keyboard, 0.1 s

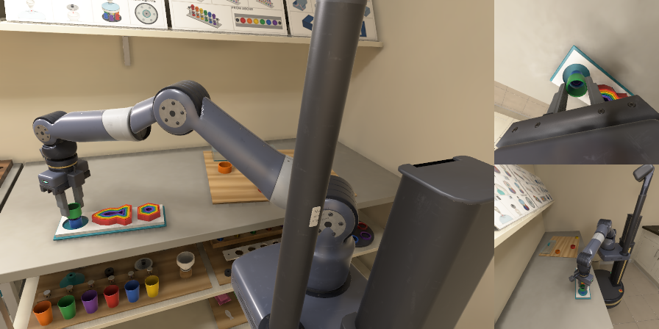R -435 491 686, 0 100 0, 32 0 95, 36. Base. Camera 558, 3 44 90, 100 -7 0

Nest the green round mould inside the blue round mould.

> f1 x10
